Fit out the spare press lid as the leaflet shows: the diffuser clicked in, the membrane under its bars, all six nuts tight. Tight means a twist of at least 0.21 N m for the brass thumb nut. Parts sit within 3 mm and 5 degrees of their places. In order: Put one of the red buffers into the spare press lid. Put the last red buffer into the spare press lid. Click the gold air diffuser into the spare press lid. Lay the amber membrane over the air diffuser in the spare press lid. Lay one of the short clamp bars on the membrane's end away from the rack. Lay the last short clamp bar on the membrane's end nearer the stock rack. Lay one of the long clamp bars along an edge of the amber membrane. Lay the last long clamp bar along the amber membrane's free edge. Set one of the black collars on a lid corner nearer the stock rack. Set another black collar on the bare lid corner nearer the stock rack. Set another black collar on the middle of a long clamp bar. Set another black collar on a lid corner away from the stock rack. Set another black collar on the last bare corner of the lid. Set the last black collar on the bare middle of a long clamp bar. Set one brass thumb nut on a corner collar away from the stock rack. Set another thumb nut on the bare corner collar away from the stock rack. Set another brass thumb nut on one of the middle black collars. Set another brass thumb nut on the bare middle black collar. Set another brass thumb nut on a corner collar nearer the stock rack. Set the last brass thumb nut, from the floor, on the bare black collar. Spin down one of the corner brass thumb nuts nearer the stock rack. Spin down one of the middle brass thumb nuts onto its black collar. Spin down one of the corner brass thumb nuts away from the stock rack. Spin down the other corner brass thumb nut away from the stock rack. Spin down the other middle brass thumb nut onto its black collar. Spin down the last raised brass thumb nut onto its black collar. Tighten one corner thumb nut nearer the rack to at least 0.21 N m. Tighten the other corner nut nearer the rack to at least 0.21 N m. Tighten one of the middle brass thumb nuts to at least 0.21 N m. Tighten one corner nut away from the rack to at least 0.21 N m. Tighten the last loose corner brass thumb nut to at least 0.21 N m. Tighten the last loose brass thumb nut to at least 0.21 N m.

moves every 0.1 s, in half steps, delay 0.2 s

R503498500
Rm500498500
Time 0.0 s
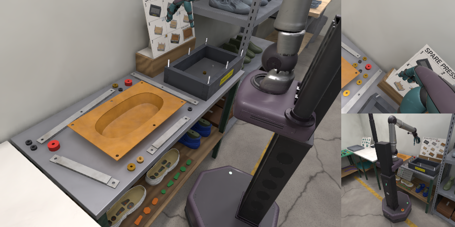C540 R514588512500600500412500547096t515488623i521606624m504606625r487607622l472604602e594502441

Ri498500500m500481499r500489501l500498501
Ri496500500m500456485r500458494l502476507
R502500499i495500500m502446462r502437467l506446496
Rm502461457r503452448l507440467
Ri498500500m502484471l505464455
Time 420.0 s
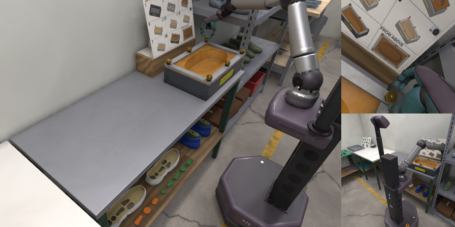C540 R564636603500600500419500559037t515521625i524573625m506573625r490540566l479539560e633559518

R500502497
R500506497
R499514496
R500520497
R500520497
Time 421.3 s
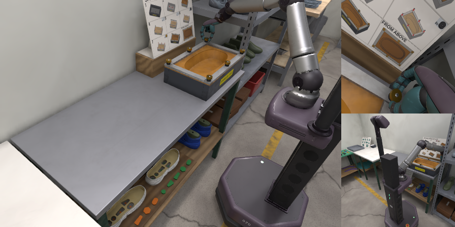C540 R564641603500600500422500562026t515525625i524566625m506565626r490540566l479539560e632560518

R502498499500510500500t500502499i500497499m500499499
R502500499500526500500t501516496i499492497m500492498r500500499l500500499
R500500497500544500500t502525493i498488496m499487496r500500497l500500497
R500498497500558500500t502521494m499489496l501500497
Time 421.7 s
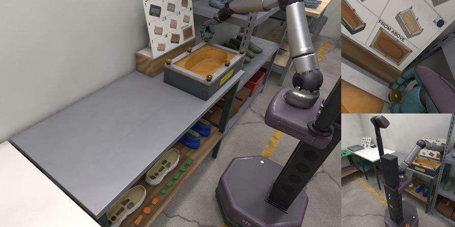C540 R563641603500600500425500567024t515525624i524563626m506565625r490540566l479539560e631560517

R500498497500562500500t503524492i498488496m499487495r500500497
R500498497502564499500t504528490i497486495m500486494r500500497l501501498
R500498497502564499500t505531488i497484494m500484493l500500498
R500498497502564499500t506534486i497482493m499482492r500500497l500500498
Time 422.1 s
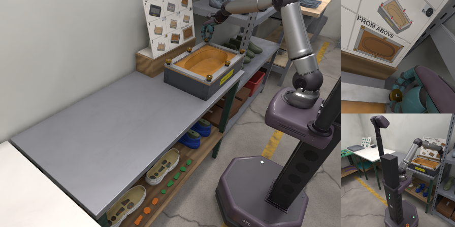C540 R563641603500600499452501588020t514528624i524562625m506564625r490540562l479539556e622558510

R502498499500564500500t507538483i497480492m499480490l500500498
R500498497502564499500i496481492r500501497l500501498
R499498498502562499500m499480490l500501498
R499496498502550499500t510537483r499501498l500501498
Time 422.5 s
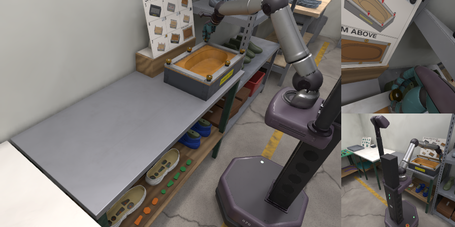C540 R564641603500600499489500599019t512529624i526561625m507564625r491540559l479540554e609561501

R500496497500536500500
R502496499500526500500
R502498499500522500500t511537483r500501499l500501499
R502498499500522500500
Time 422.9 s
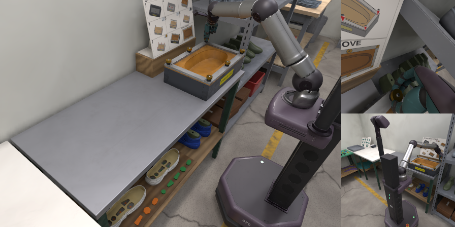C540 R563641603500600500517500598019t511529624i524562625m505564625r490541557l478541552e599566498

R502498499500522500500
R502498499500522500500
R502496499500522500500t512537483i496480492m501479490r500501500
R502498499500522500500
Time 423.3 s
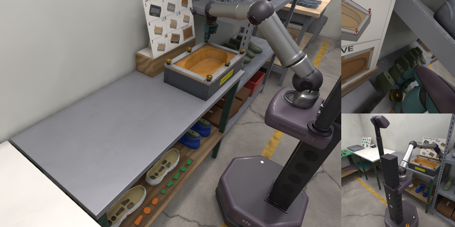C540 R563641603500600500530500595019t511529624i524562625m504564625r490542556l478542551e596569497

R500498497500522500500
R499498496500522500500
R496498498500524500500t513538483i497479491
R496498498498534501500
